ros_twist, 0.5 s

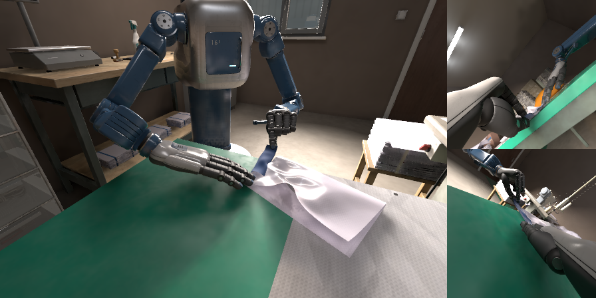R 734 -256 655, 19 17 -97, 19 96 20, 42, tips 79 147 106, 38 204 137, 7 218 144, -25 206 139, -57 174 121. L 638 30 720, 77 -41 -49, -37 34 -87, 0, tips 22 -54 177, 25 -74 179, 9 -64 89, -14 -61 80, -31 -59 72. Camera 1182 -334 1062, -83 27 -49, 31 95 0

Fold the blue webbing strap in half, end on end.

right_twist: {linear: {x: 0.000, y: -0.001, z: 0.000}, angular: {x: 0.00, y: 0.00, z: 0.00}}
right_gripper: {position: 0.027}
right_thumb: {thumb_x: 0.000, thumb_y: 0.000, thumb_z: 0.000}
right_index: {index_x: 0.000, index_y: 0.000, index_z: 0.000}
right_middle: {middle_x: -0.002, middle_y: 0.000, middle_z: 0.000}
right_ring: {ring_x: 0.000, ring_y: 0.000, ring_z: 0.000}
right_little: {little_x: 0.000, little_y: 0.000, little_z: 0.000}
left_twist: {linear: {x: -0.002, y: 0.001, z: -0.002}, angular: {x: 0.00, y: 0.00, z: 0.00}}
left_gripper: {position: 0.000}
left_thumb: {thumb_x: 0.000, thumb_y: 0.000, thumb_z: 0.000}
left_index: {index_x: 0.000, index_y: 0.000, index_z: 0.000}
left_middle: {middle_x: 0.000, middle_y: 0.000, middle_z: 0.000}
left_ring: {ring_x: 0.000, ring_y: 0.000, ring_z: 0.000}
left_little: {little_x: 0.000, little_y: 0.000, little_z: 0.000}
